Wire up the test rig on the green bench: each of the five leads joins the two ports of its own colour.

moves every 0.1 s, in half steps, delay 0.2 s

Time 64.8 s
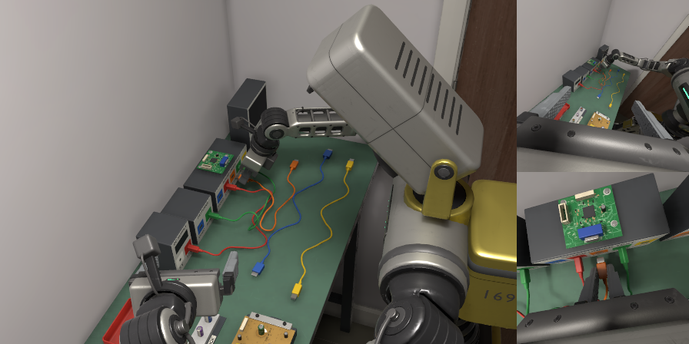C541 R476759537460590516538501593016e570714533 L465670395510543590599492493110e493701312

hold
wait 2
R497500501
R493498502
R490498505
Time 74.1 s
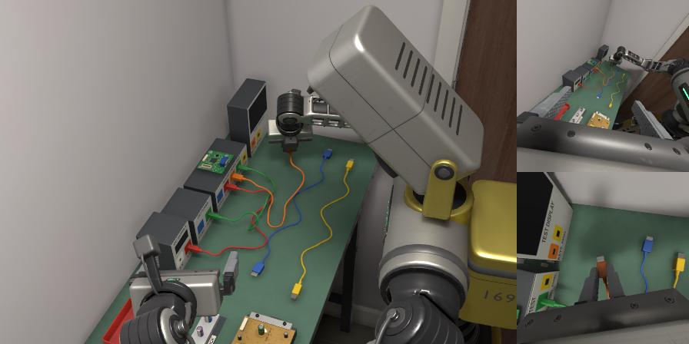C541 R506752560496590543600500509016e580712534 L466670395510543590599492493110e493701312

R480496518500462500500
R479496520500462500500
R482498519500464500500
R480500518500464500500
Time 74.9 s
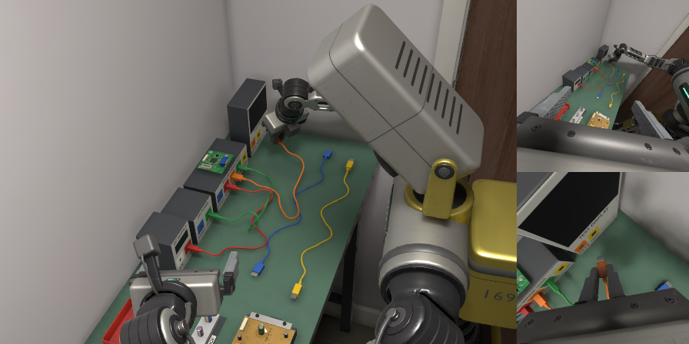C541 R497751568473590535580500560016e583705537 L466670395510543590599492493110e493701312

R484514507500464500500
R486518503500464500500
R485520501500462500500
R485522501502464501500
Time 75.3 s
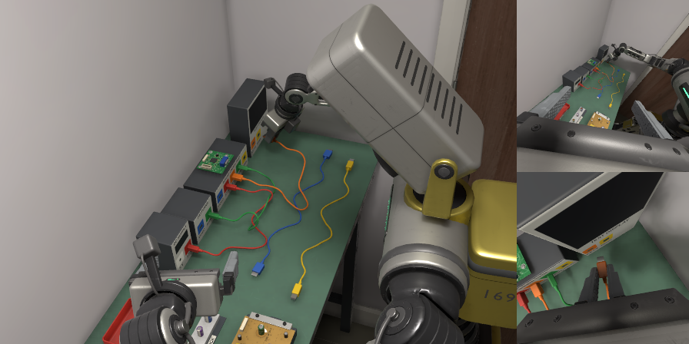C541 R494753570465590526561500579016e583704537 L466670395510543590599492493110e493701312

R484520502502472501500
R485516505500480500500
R490510503500488500500
R496504500500496500500
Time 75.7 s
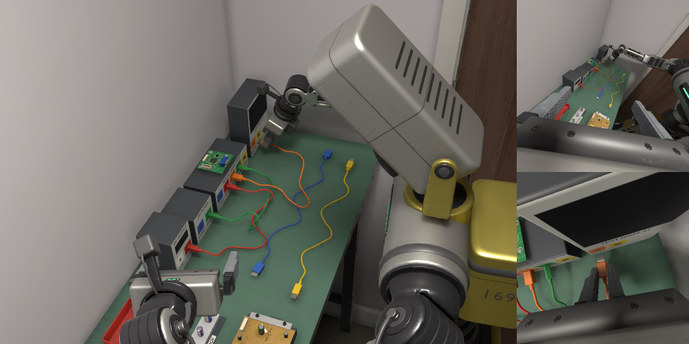C541 R490757570460590518540500591016e580706536 L466670395510543590599492493110e493701312

hold
hold
hold
hold
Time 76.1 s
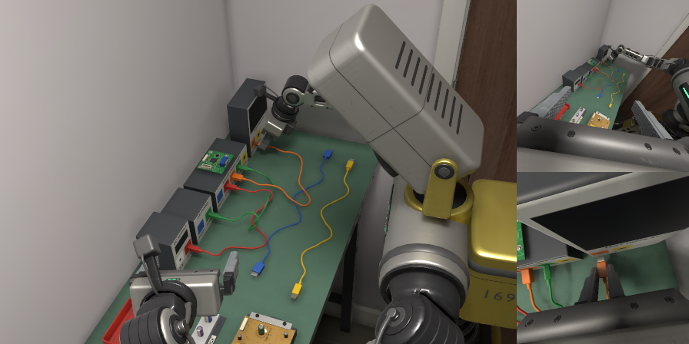C541 R489758571459590516537500593016e580707536 L466670395510543590599492493110e493701312

hold
R499500502
R494500504
R490500505
R488498504
R490498505
R490498505
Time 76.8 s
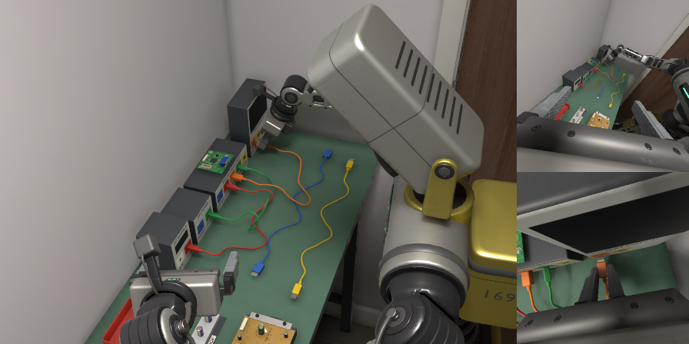C541 R488758571459590516537500593016e577708536 L466670395510543590599492493110e493701312

R487498506
R484498507
R483498506
R480498507
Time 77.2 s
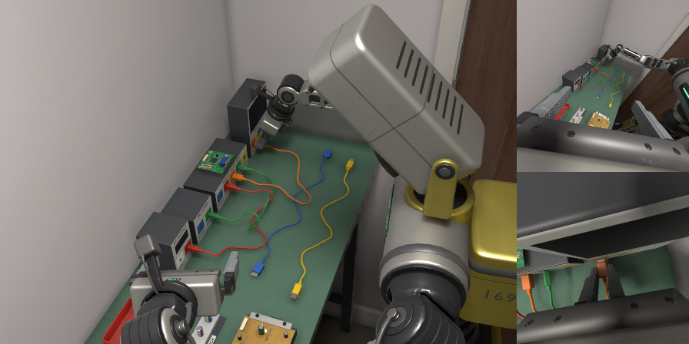C541 R487758572460590516537500593016e575709536 L466670395510543590599492493110e493701312

R480498507501500503500
R477498508
R474500511
R468500511 L495502502
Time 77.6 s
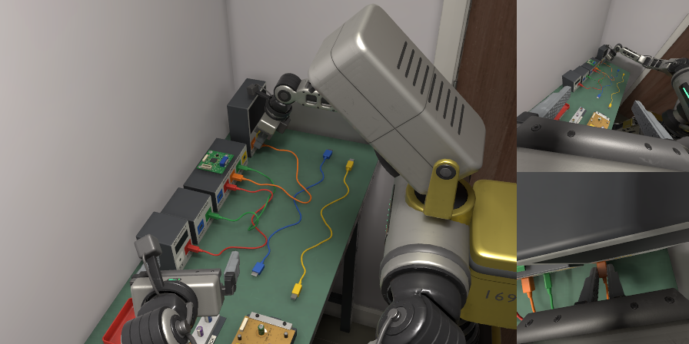C541 R486758572462591515537500593016e572709535 L466670395510543590599492493110e493701312

R497504501500500500500
hold
hold
hold
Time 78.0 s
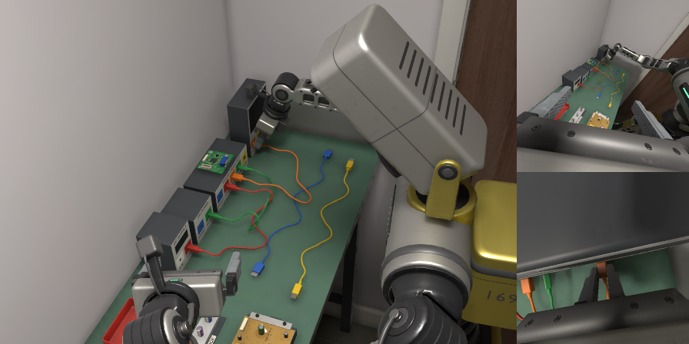C541 R486758572463592515537500593016e572709536 L466670395510543590599492493110e493701312

R495502502 L499500504
hold
R497502501
R503502499
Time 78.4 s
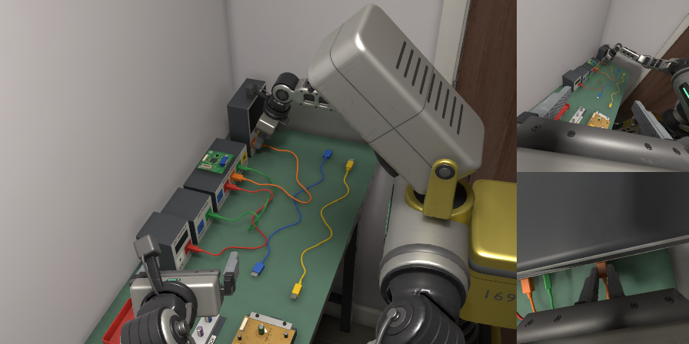C541 R486758572463592515537500593016e572709536 L466670395510543590599492493110e493701312

R505502498
hold
R505502498
hold
